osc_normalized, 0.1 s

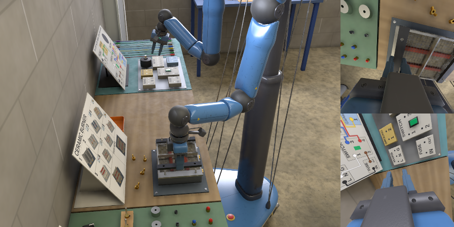R 272 -486 1052, 18 -24 -95, -87 41 -27, 29. L 459 315 946, 0 -1 -100, -27 -96 0, 21. Base. Camera 825 1231 1841, -29 -78 -56, -93 36 -2

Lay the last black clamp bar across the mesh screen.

[0.000, 0.000, 0.000, 0.000, 0.000, 0.000, 0.38, -0.001, 0.005, -0.008, -0.008, -0.001, -0.015, 0.99, 0.000, 0.000, 0.000]
